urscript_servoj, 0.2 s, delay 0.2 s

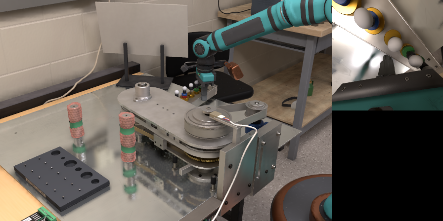R joints 81 9 109 0 62 130, 157 -638 50, 0 1 -100, -52 -86 -1, 0. Base. Camera 1276 354 730, -60 -66 -45, -74 67 0
servoj([1.4209, 0.1638, 1.9075, -0.0002, 1.0761, 2.2627])
rq_move(255)
set_base([0.000, 0.000, 0.0000])

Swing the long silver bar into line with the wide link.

servoj([1.4245, 0.3201, 1.6933, 0.0063, 1.1290, 2.3719])
set_base([0.000, 0.000, 0.0002])
